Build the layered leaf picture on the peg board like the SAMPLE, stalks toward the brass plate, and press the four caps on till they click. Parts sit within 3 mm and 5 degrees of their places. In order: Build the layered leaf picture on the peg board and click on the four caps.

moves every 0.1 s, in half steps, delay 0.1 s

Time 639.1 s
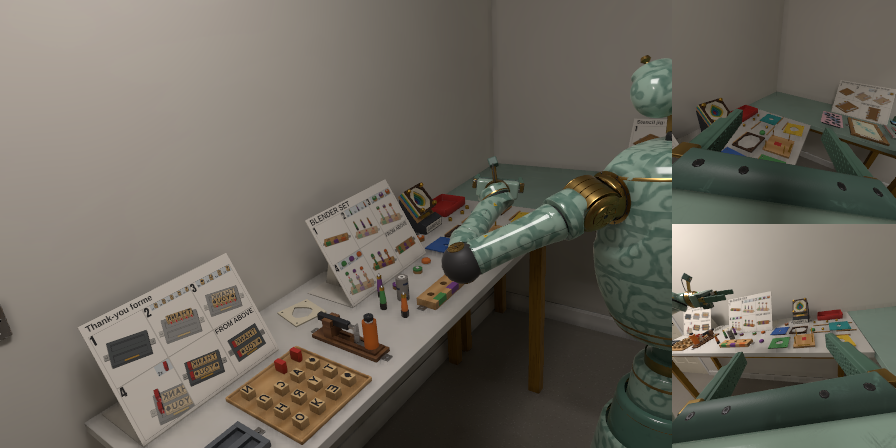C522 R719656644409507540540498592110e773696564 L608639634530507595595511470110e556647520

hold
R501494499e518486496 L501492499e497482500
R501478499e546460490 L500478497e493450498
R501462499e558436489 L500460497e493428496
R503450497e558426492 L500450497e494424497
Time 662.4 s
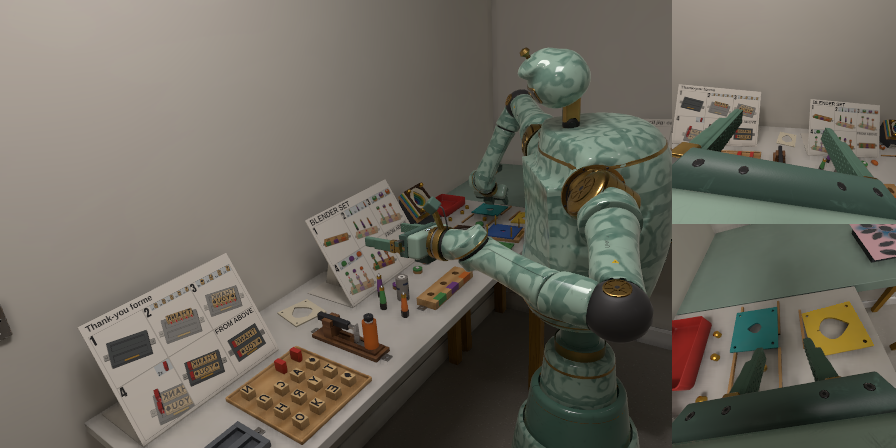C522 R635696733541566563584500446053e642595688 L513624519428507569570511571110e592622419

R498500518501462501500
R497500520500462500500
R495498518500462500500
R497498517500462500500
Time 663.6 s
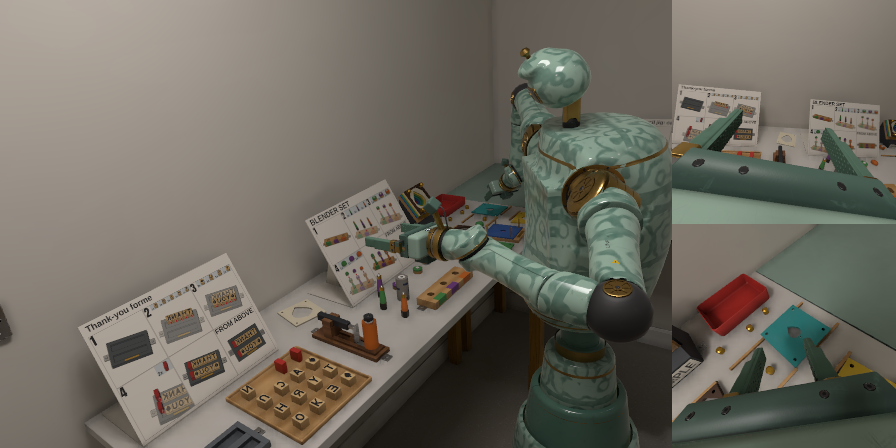C522 R634696746479565573597501526053e646590687 L513624519428507569570511571110e592622419

R497498520500462500500
R498498518500462500500
R497498517500462500500
R497498517500462500500
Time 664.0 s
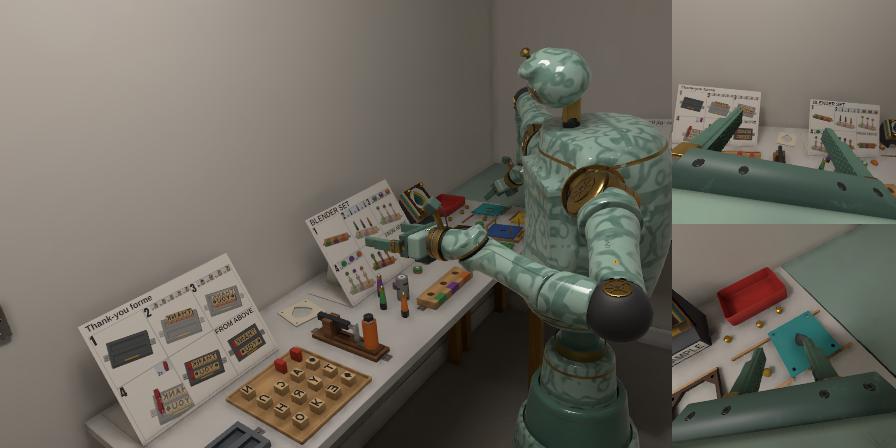C522 R633696750460564565586502551053e648593687 L514624519428507569570511571110e592622419

R495502515500464500500
R494518517500466500500
R490532518500472500500
R488540514500482500500
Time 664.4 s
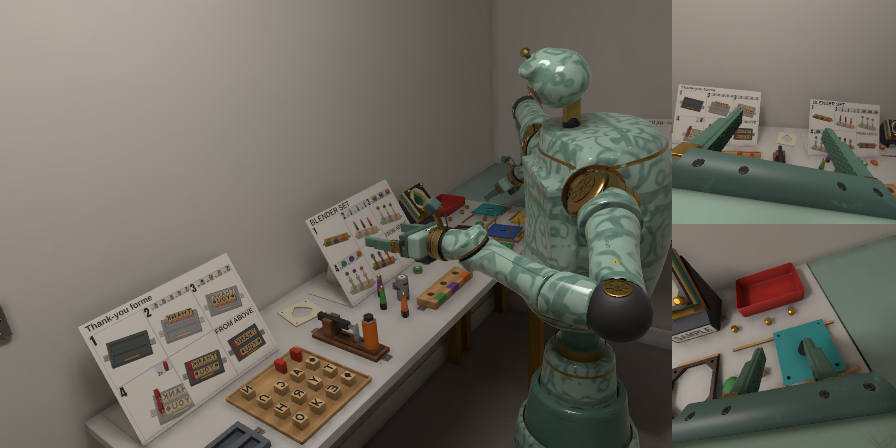C522 R632698754444564553570502572053e647600688 L514624519428507569570511571110e592622419

R490536510
R496522504
hold
hold
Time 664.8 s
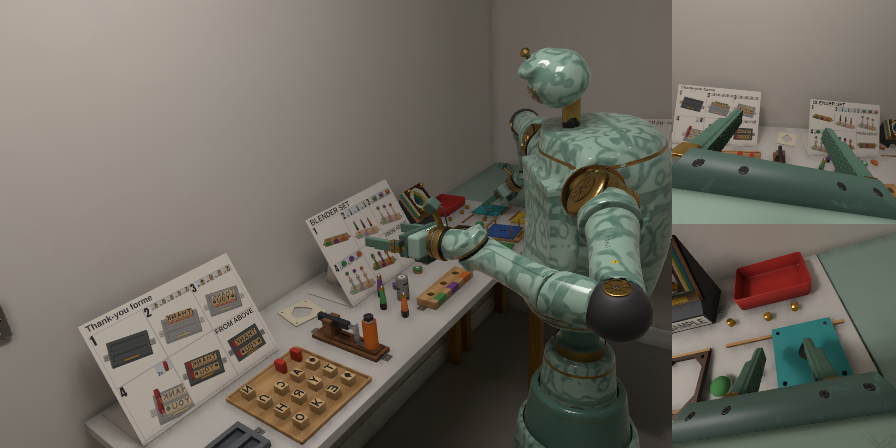C522 R631704756442564550566502575053e646611689 L513624519428507569570511571110e592622419

hold
R496508504
R491516508
R488520508
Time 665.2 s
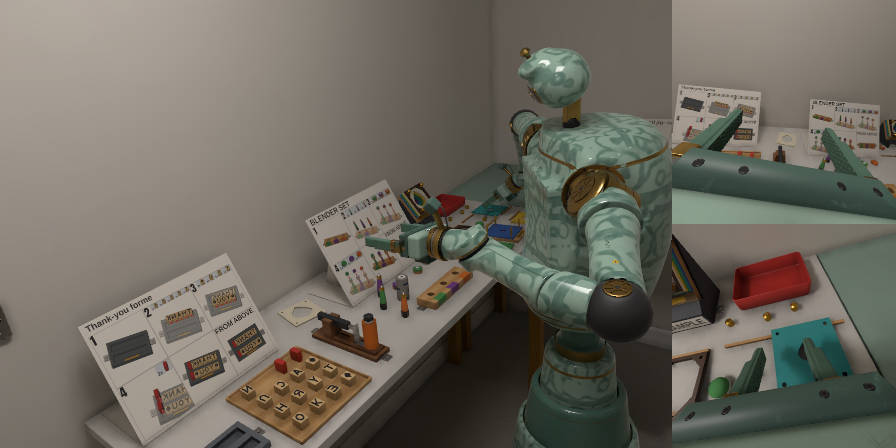C522 R630705756442564550566502575053e645612689 L514624519428507569570511571110e592622419

R490518507
R491520505
R494520503
R497522500
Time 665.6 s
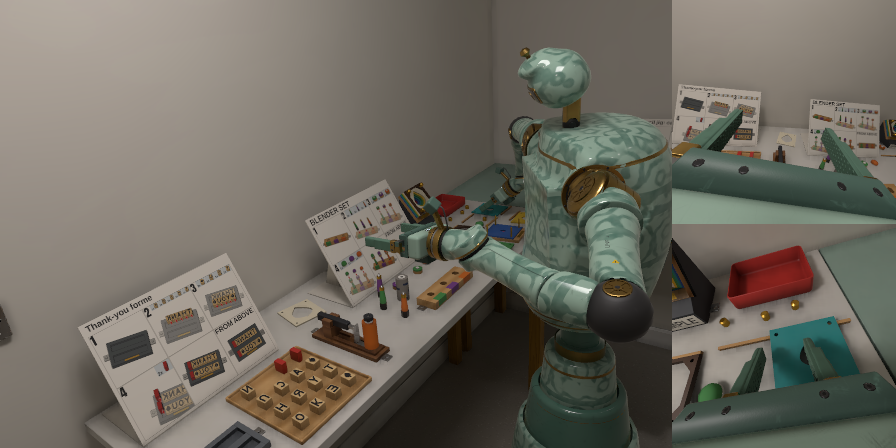C522 R628710758442564550566502575053e644617689 L514624519428507569570511571110e592622419

R500520500
R500514500
R500506500
hold
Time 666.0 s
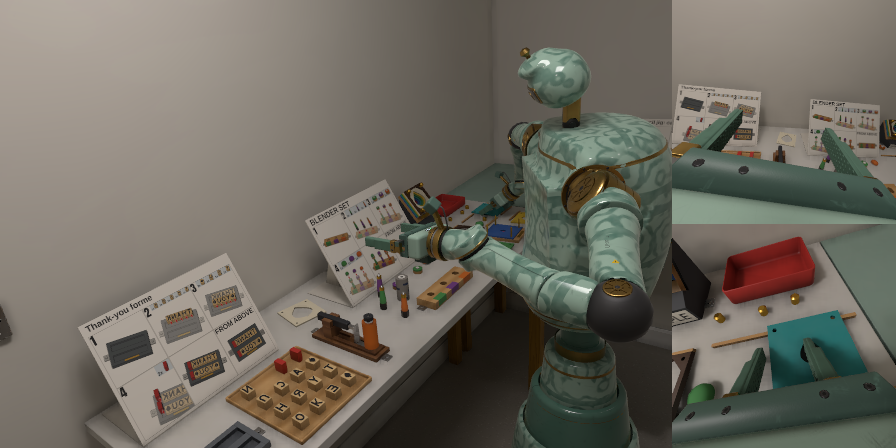C522 R628714758442564550566502575053e644622688 L514624519428507569570511571110e592622419

hold
R501498501500500500497
hold
R500500500500500500497
hold
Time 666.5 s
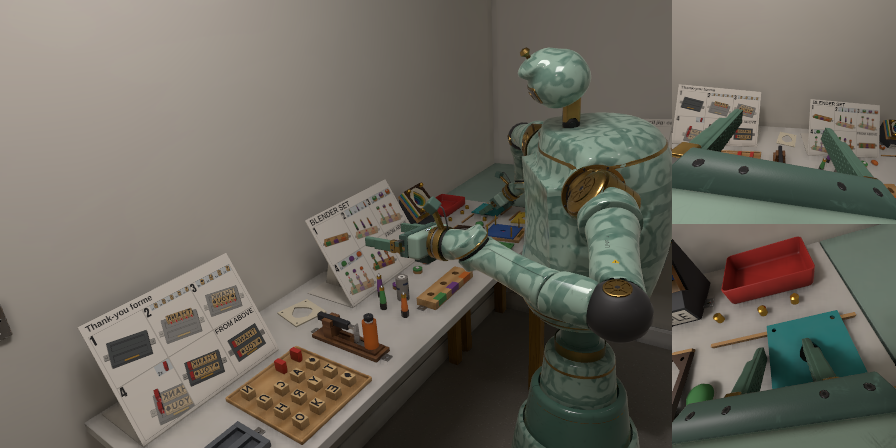C522 R628714758442564550566502575050e644622688 L513624519428507569570511571110e592622419

R500500500500500500497
hold
R501500499500500500497
hold
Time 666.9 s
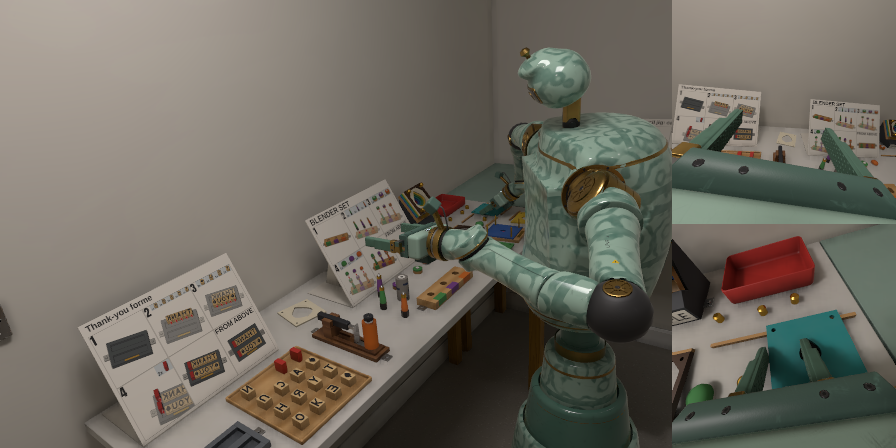C522 R628714758442564550566502575044e644622688 L513624519428507569570511571110e592622419

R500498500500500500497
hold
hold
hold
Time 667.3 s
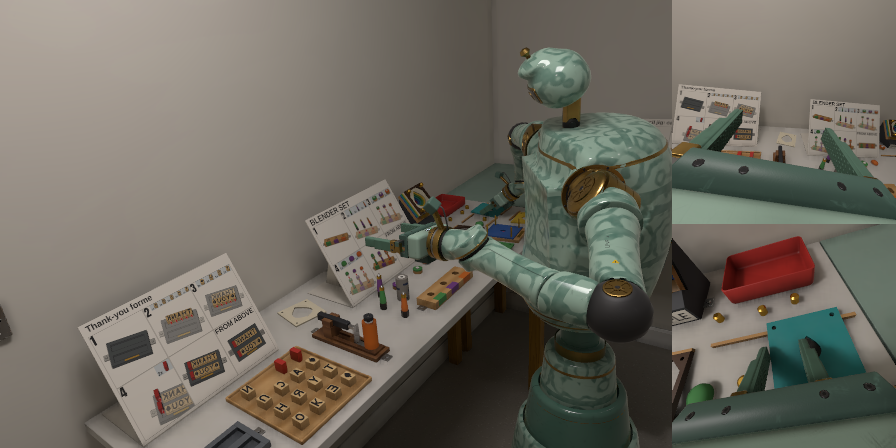C522 R628714758442564550566502575041e644622688 L514624519428507569570511571110e592622419

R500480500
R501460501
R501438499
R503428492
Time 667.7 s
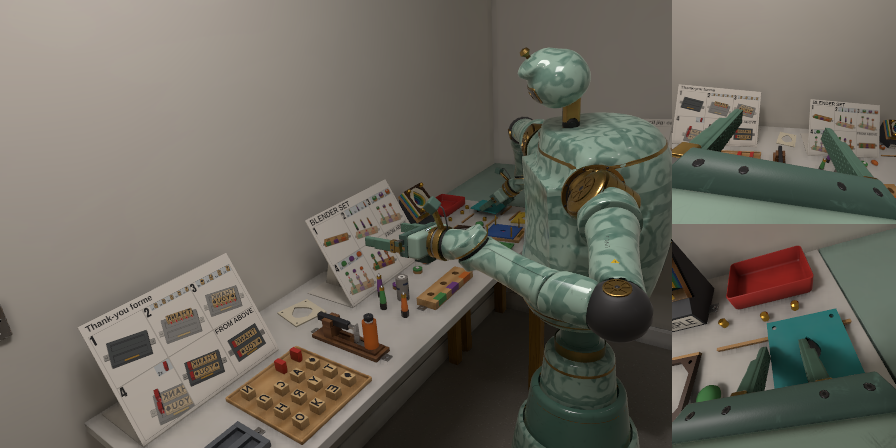C522 R628708758442564550566502575041e644617689 L513624519428507569570511571110e592622419

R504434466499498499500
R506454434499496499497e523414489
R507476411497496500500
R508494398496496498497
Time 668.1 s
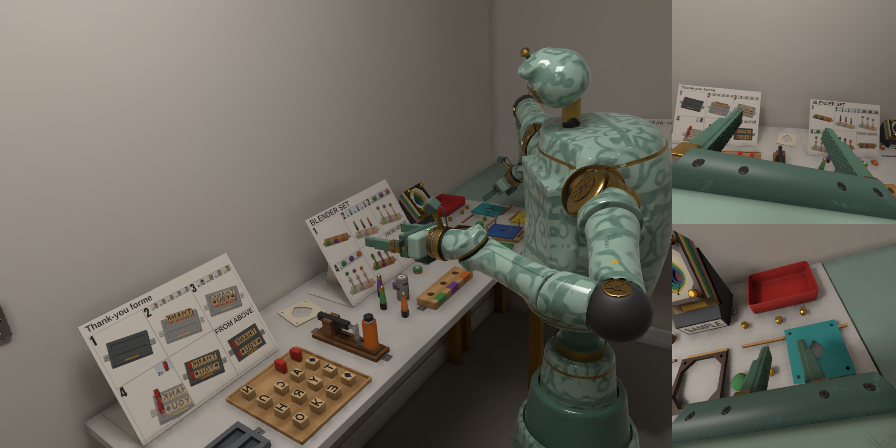C522 R628696749442565549565501576035e648599688 L513624519428507569570511571110e592622419

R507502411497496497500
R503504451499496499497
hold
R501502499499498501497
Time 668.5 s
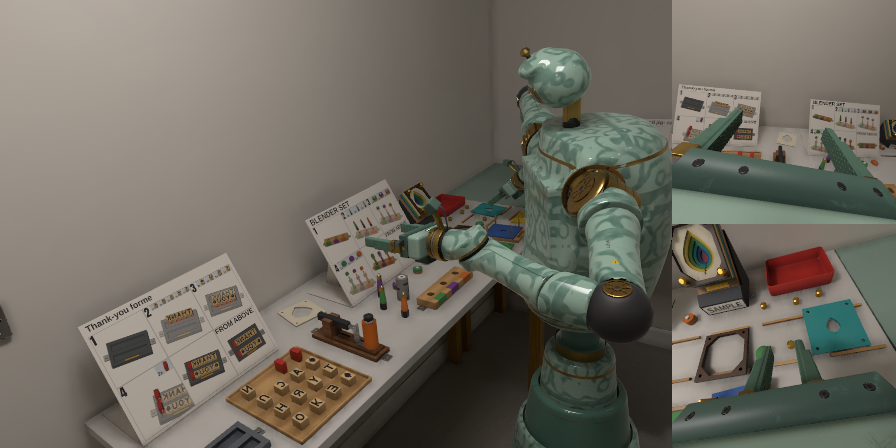C522 R629696734442566547564501577030e650591686 L513624519428507569570511571110e592622419

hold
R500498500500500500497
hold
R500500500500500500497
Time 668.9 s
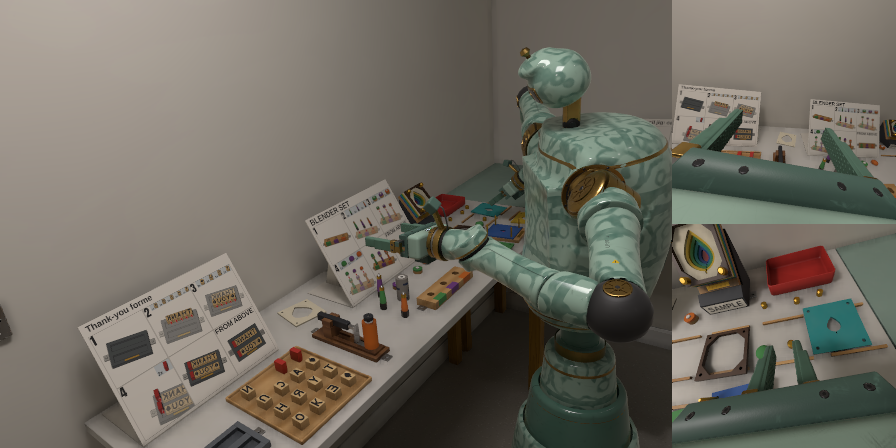C522 R629696734441566547563501577024e650592686 L514624519428507569570511571110e592622419

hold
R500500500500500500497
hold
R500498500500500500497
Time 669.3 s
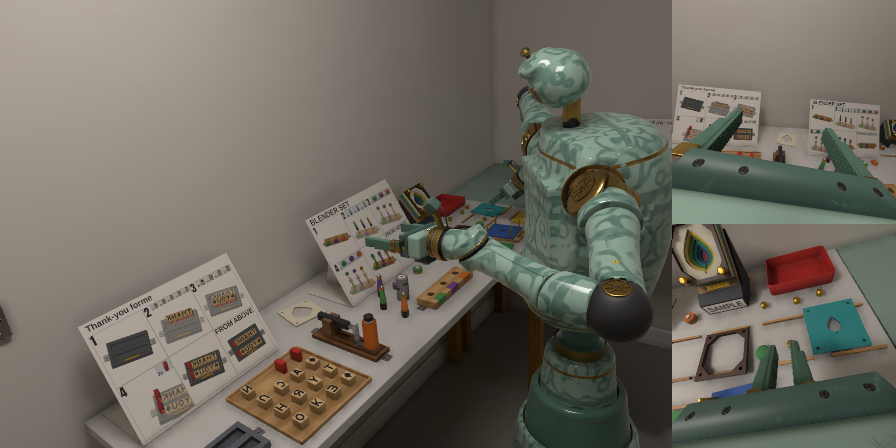C522 R629696734441566547563501577018e650592686 L514624519428507569570511571110e592622419

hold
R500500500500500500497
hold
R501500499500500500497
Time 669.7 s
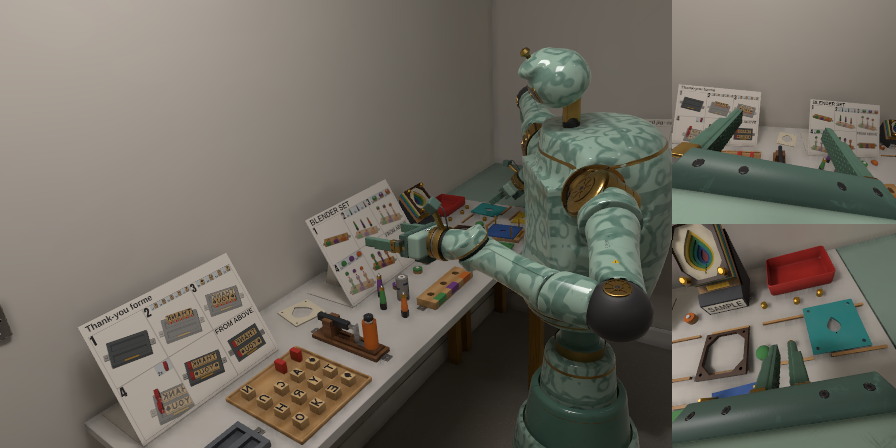C522 R629696734441566547563501577012e650592686 L514624519428507569570511571110e592622419

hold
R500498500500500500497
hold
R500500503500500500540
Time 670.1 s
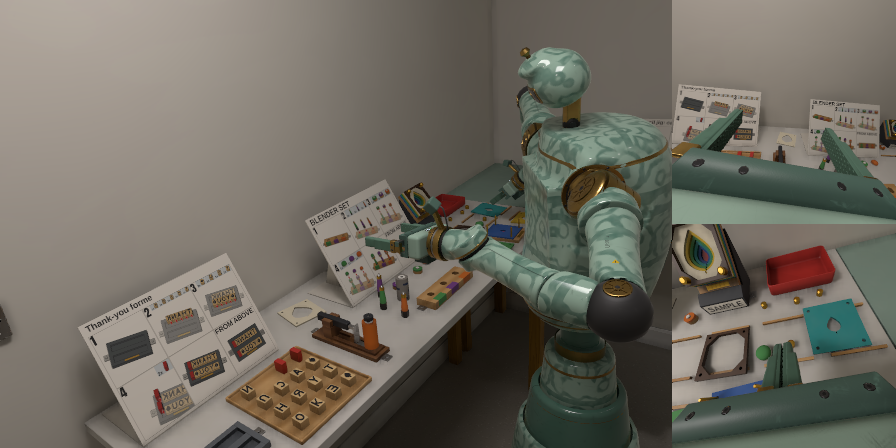C522 R629696734441566547563501577001e650592686 L514624519428507569570511571110e592622419

R501506516501500501540
R501512533503502503536
R502520551503502506500
R503526564506502506500
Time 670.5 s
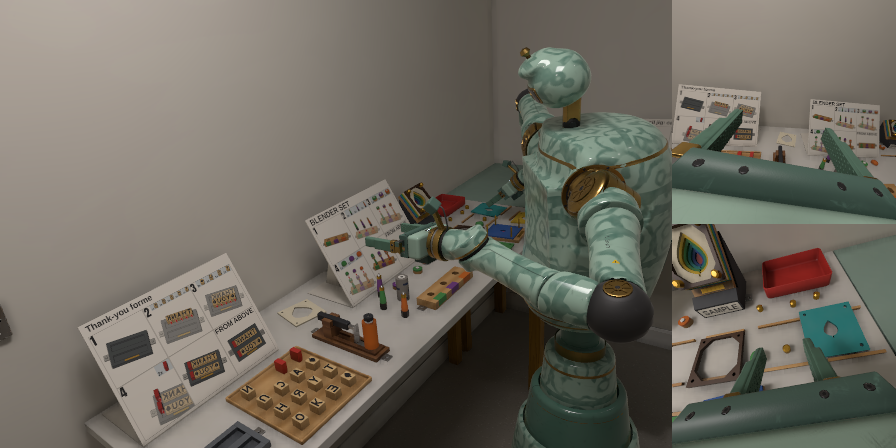C522 R629698739441565548564502577052e650595687 L514624519428507569570511571110e592622419

R501528568507502507500
R501526565507502507500
R502520551506502506500
R502514537
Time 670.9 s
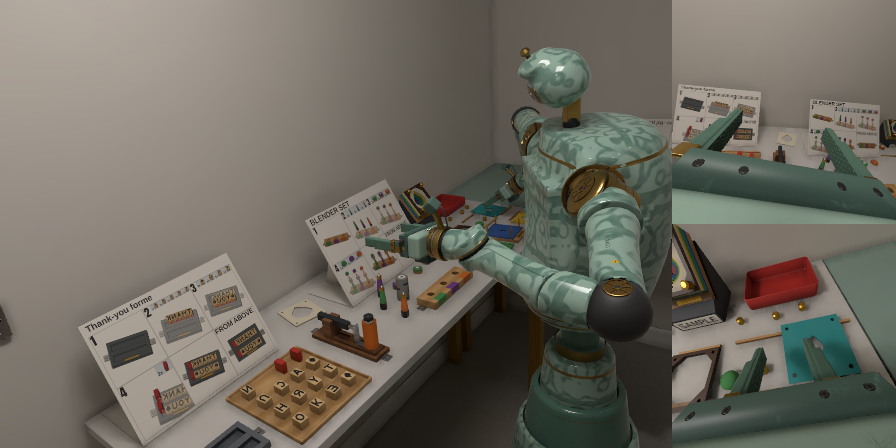C522 R630704753438559551564502577052e647609689 L514624519428507569570511571110e592622419

R502506520501502501500
R500502506501502501500
hold
hold
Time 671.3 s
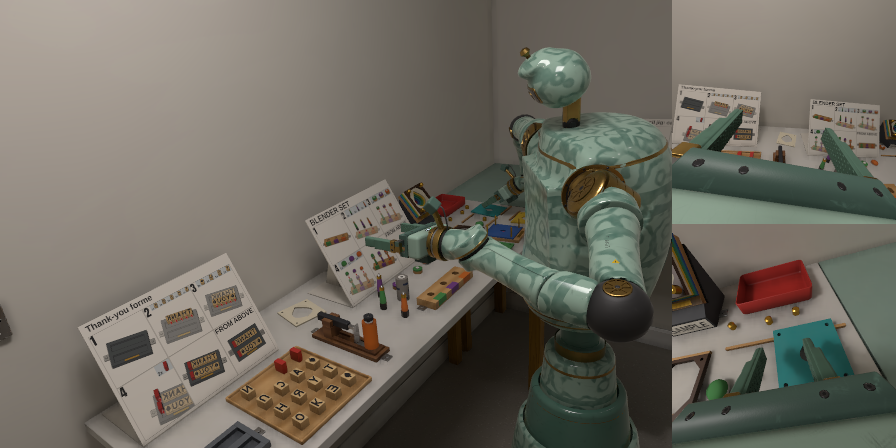C522 R630705757437558552565502576052e645616689 L514624519428507569570511571110e592622419

R498506504
R494514508
R491520508501502499500
R491518508
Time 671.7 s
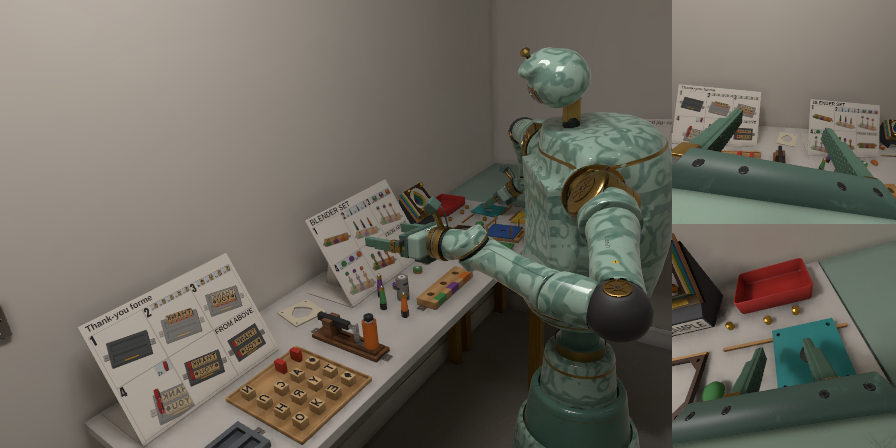C522 R629707758437558552565502576052e645618689 L514624519428507569570511571110e592622419

R493518507
R496520504
R497522503
R499520501
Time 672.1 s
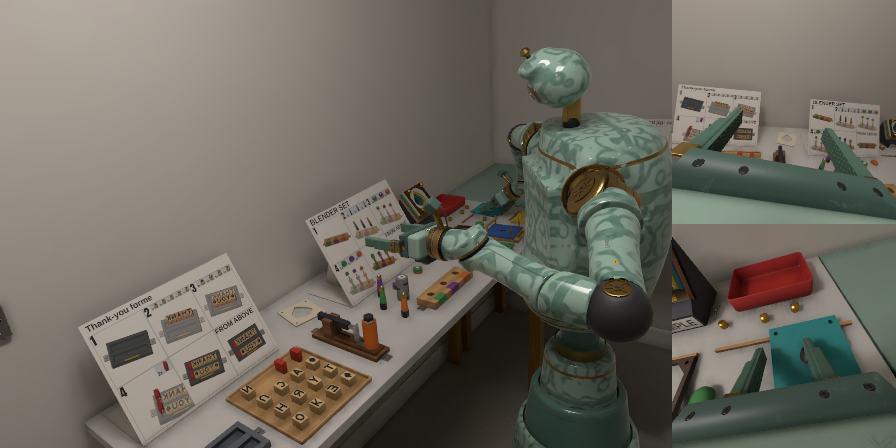C522 R628712759438558553566501575052e643623688 L514624519428507569570511571110e592622419

R500514500
hold
R501500501
R500500500500500500497
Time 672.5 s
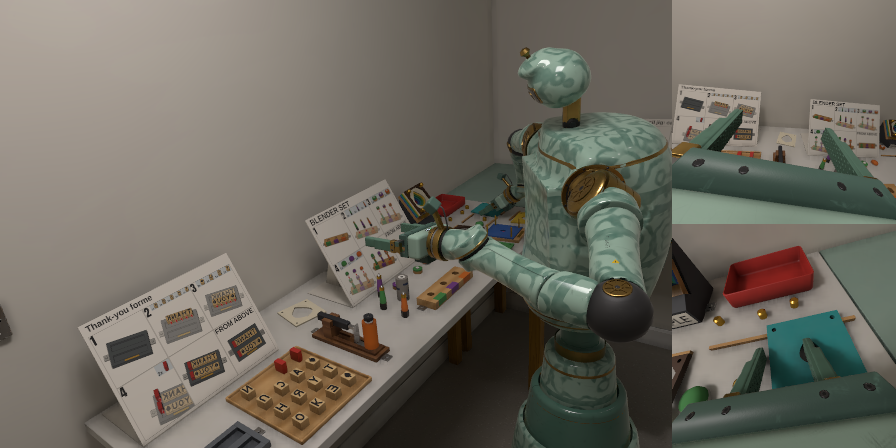C522 R628714759438558553566501575052e643627687 L514624519428507569570511571110e592622419

hold
R500500500500500500497
R500498500500500500497
R500500500500500500497
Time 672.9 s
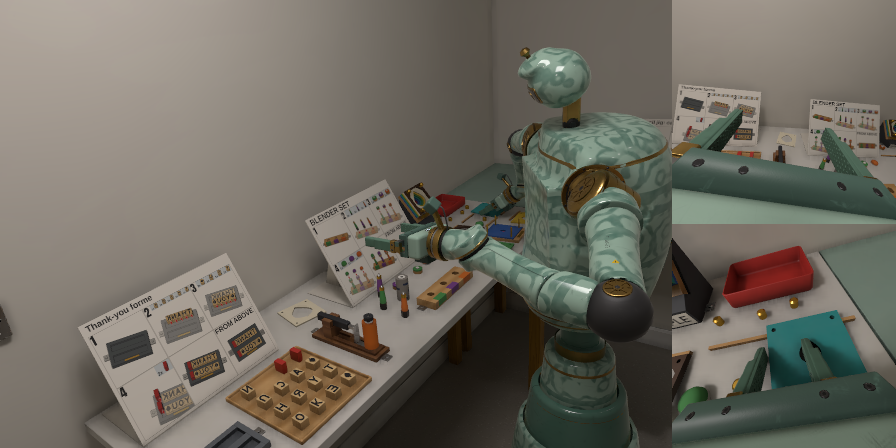C522 R628714759438558553566501575046e643627687 L513624519428507569570511571110e592622419

R500500500500500500497
R501500499500500500497
R501500499500500500497
hold
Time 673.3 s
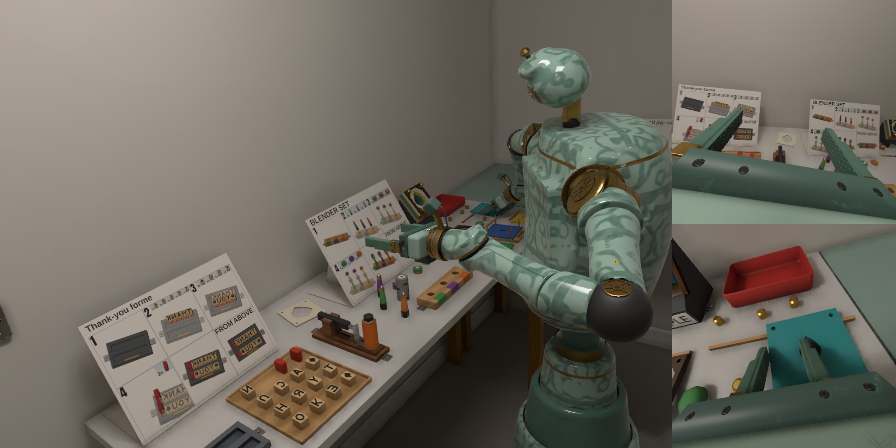C522 R628714759438558553566501575042e643627687 L513624519428507569570511571110e592622419

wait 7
R501482501
R501460501
R501434501
R502424493
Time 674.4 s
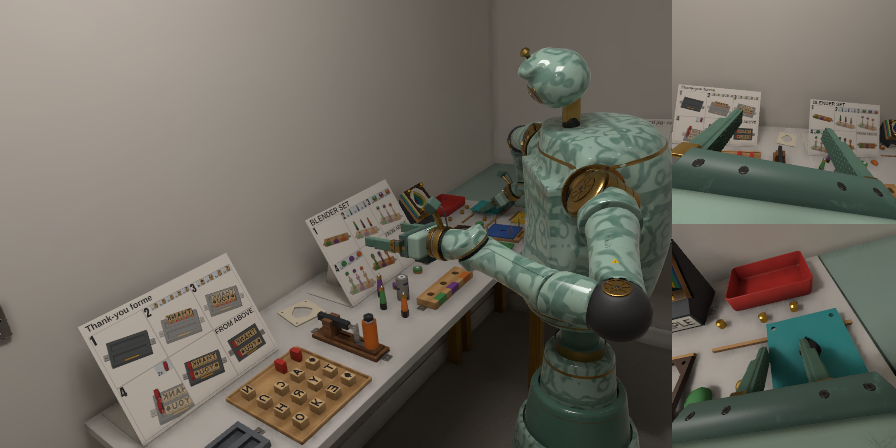C522 R628711760438558553566501575042e644622688 L513624519428507569570511571110e592622419

R505432465
R506450434499498499500
R507474411497496497500
R508494398497494497500e523448489
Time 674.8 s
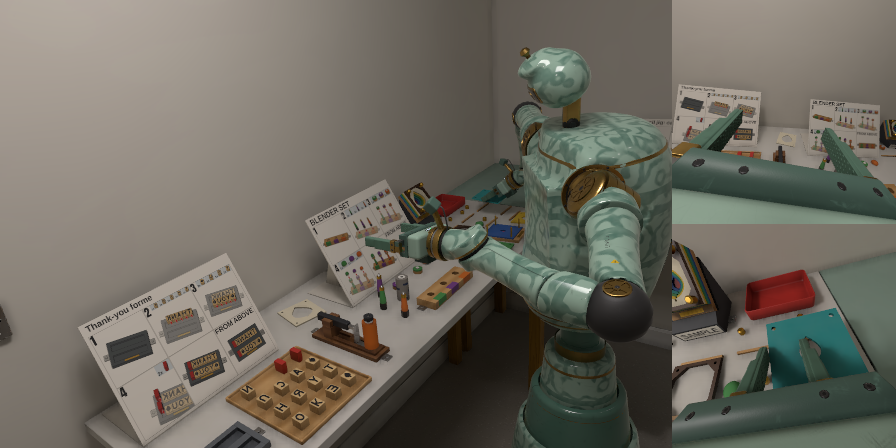C522 R628697752439559553566501575042e648603688 L513624519428507569570511571110e592622419

R508504393
R508506393496496498500
R510506391497494497500
R510504391497494497500
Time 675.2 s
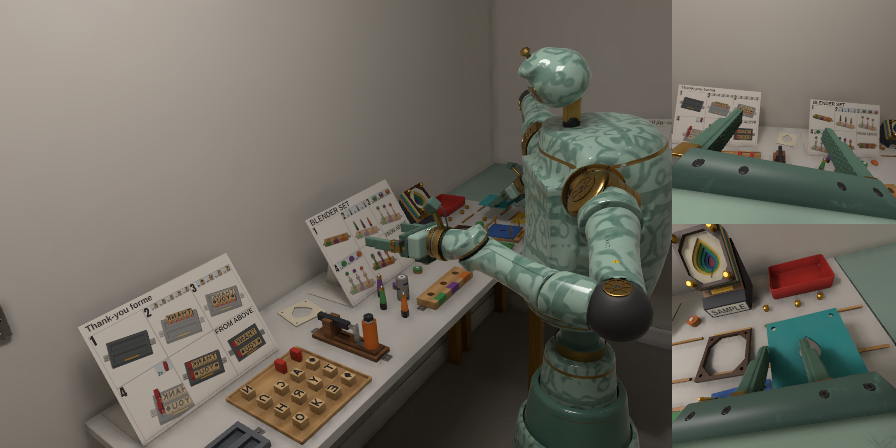C522 R630697730439561550564501577042e652594686 L514624519428507569570511571110e592622419

R510506391497496497500
R511506393497496497500
R510504400
R509504411499496499500
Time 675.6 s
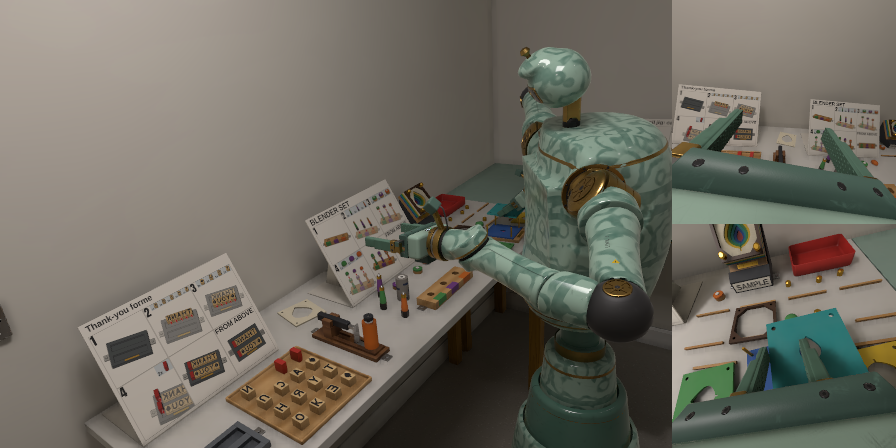C522 R632697707439563548562500579042e653592686 L514624519428507569570511571110e592622419

R506504431499496499500
R505504451
R503502475499498499500
hold
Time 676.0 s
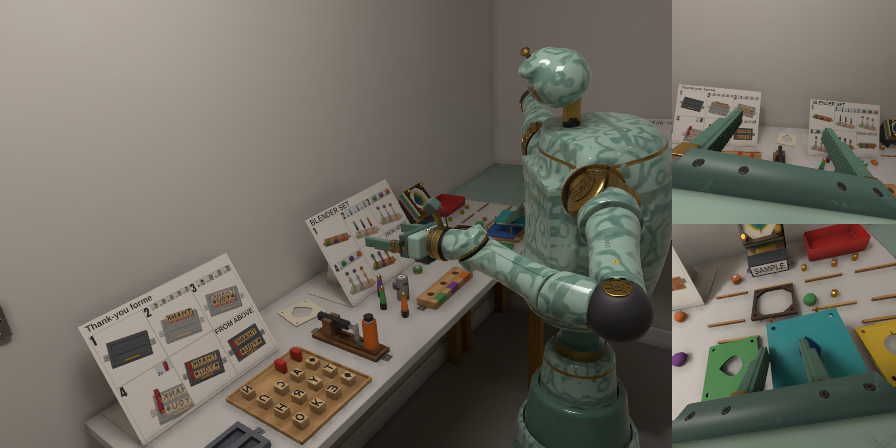C522 R633698692439564547560500580042e653595686 L513624519428507569570511571110e592622419

hold
R500500500
R499500501
R488502508
R477504516
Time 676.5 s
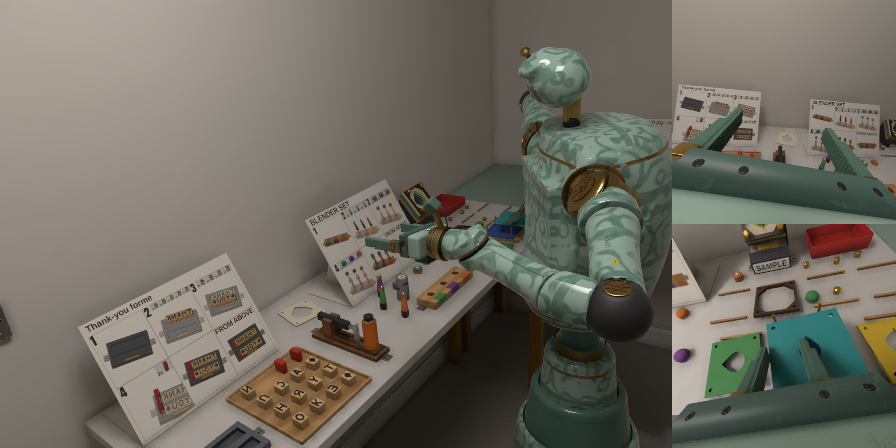C522 R633698691439564546560500580042e653595686 L514624519428507569570511571110e592622419

R468504522
R468504522499502501500
R475502518
R481504512500500500500
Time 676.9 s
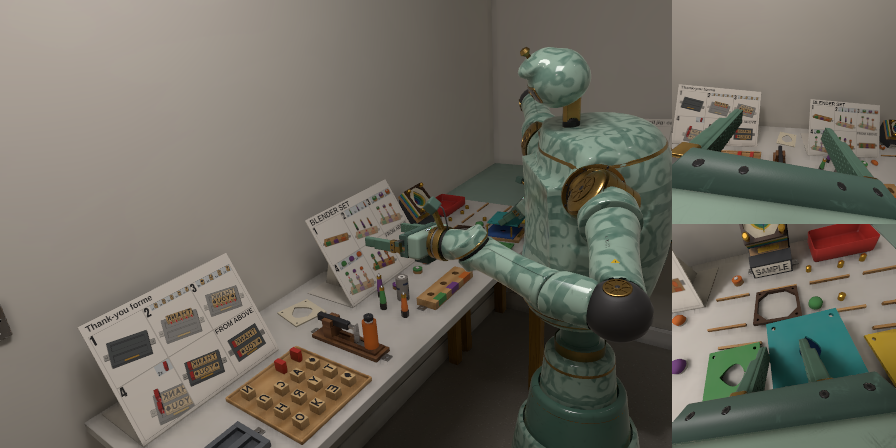C522 R627699695439564546560501580042e652594686 L513624519428507569570511571110e592622419

R490506507
R497508503
R500510500
R501512499
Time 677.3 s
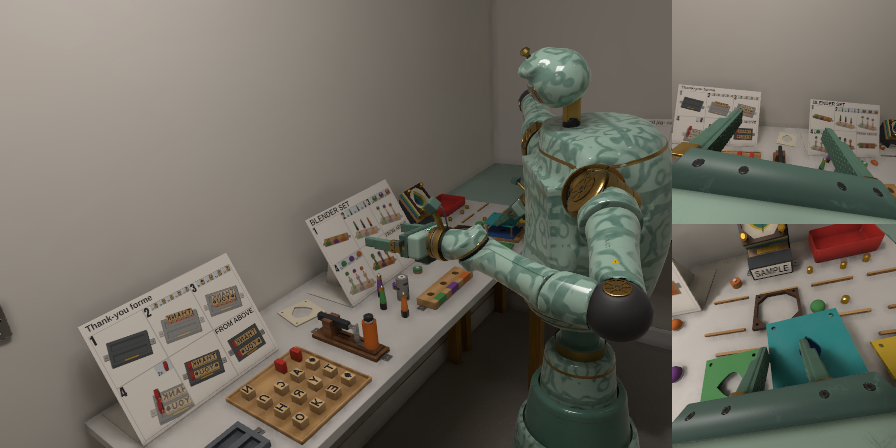C522 R625701697438564545560501580042e652595687 L513624519428507569570511571110e592622419

R501510499
R500506500
R500504500
hold
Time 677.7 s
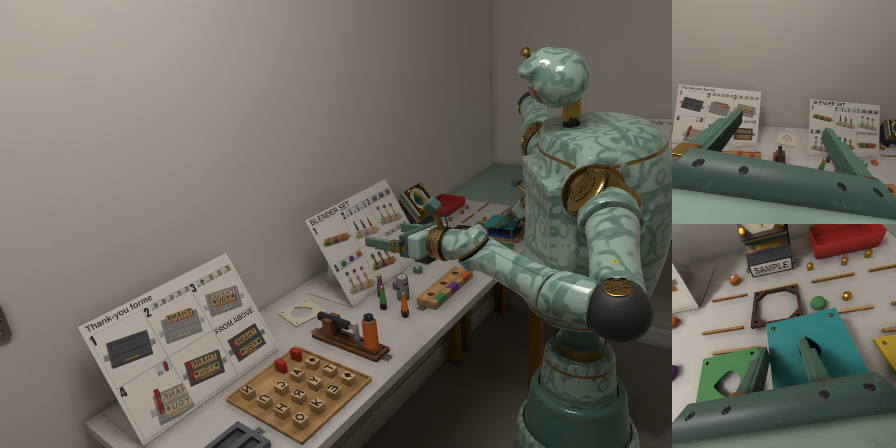C522 R625703697438564545560501580042e651597687 L513624519428507569570511571110e592622419

hold
hold
R500506500
R500514500
R500518500
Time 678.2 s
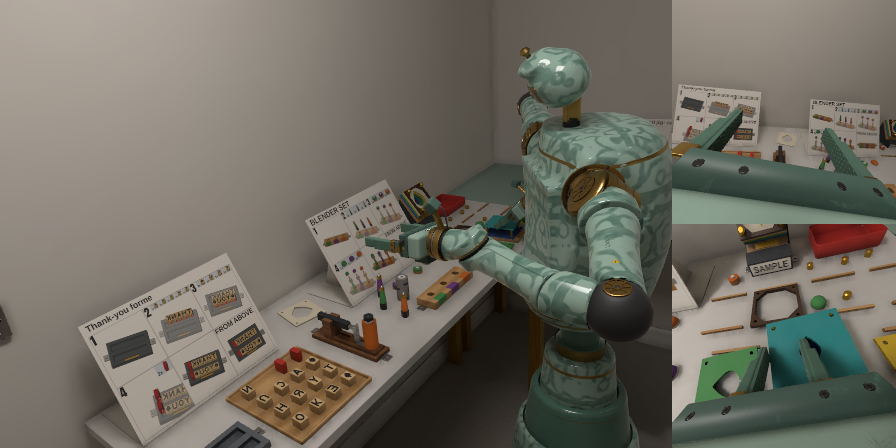C522 R625703697439564546560501580042e651598687 L514624519428507569570511571110e592622419

R500520500
R500524500
R500522500
R500516500
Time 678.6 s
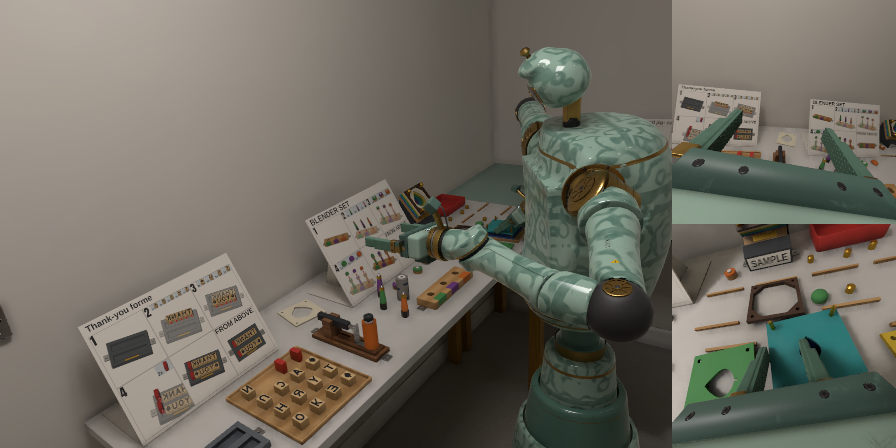C522 R625708697439564545560501580042e649603688 L514624519428507569570511571110e592622419

R500510500500500500510
hold
hold
R501500501
